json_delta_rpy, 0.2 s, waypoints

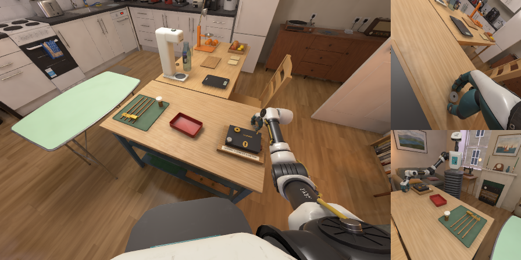R 578 -474 779, 0 0 -100, 100 -1 0, 37, tips 15 21 125, 23 73 126, 7 73 125, -10 40 66, -21 39 59. Base. Head -8 49. Camera 91 -15 1425, 61 -8 -78, -13 -99 0

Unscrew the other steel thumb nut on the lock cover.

{"arm": {"position": {"x": 0.0, "y": -0.1, "z": 48.4}, "rotation": {"roll": -0.2, "pitch": 0.3, "yaw": 0.0}, "thumb": {"thumb_x": 0.1, "thumb_y": -1.2, "thumb_z": 0.0}, "index": {"index_x": 0.9, "index_y": -0.4, "index_z": 0.0}, "middle": {"middle_x": 0.0, "middle_y": 0.4, "middle_z": 0.0}, "ring": {"ring_x": -0.1, "ring_y": 0.0, "ring_z": 0.2}, "little": {"little_x": 0.6, "little_y": 0.2, "little_z": 0.1}}, "base": {"forward": 0.1, "left": 0.2, "turn_left": 0.0}, "head": {"pan": -0.6, "tilt": -0.1}}
